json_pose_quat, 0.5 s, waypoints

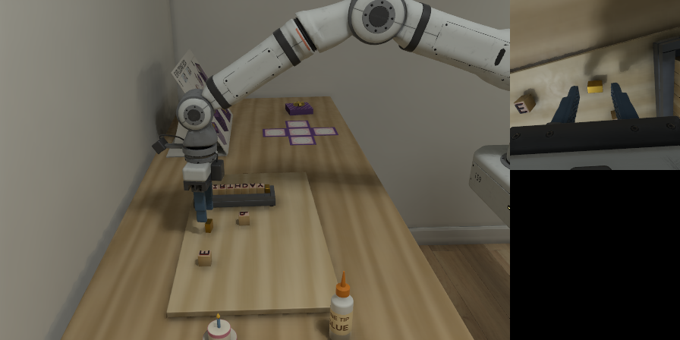R 764 -4 63, -1 0 -100, -15 -99 0, 44. Base. Camera 644 884 543, 1 -92 -40, -100 0 -2
{"arm": {"position": [0.764, -0.004, 0.063], "rotation": [0.001, 0.997, -0.074, -0.004], "gripper": 0.044}, "base": [0.000, 0.000, 0.000]}

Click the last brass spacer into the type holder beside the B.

{"arm": {"position": [0.764, -0.004, 0.038], "rotation": [0.001, 0.997, -0.081, -0.001]}}
